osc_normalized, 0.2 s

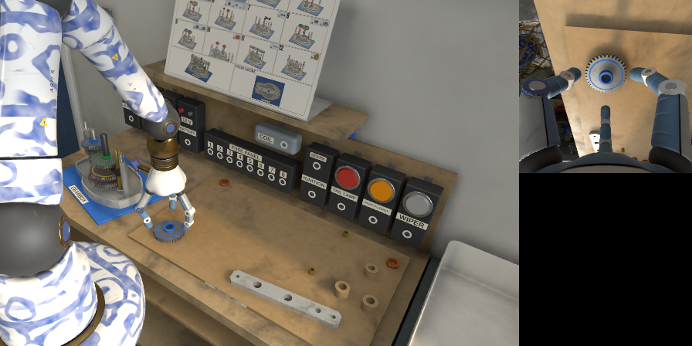R 405 85 59, 0 0 -100, 89 -45 0, 80, tips 0 -48 147, 41 24 146, -41 24 146. Base. Camera -122 -467 685, 72 43 -55, 54 -84 7

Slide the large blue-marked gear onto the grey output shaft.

[0.003, -0.001, -0.006, 0.000, 0.000, 0.000, -0.13, 0.000, 0.000, 0.000, 0.000, 0.000, 0.000, 0.000, 0.000, 0.000, 0.000, 0.000, 0.000]
